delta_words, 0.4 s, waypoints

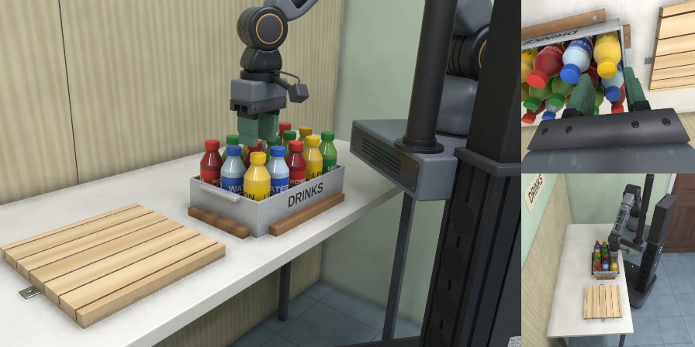R 2 204 789, 0 100 0, -65 0 -76, 41. Base. Camera 388, 1 33 94, 100 -4 0

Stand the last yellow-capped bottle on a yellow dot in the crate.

R right 31 up 74 away 11 tipaway 0 open 53 B500500500
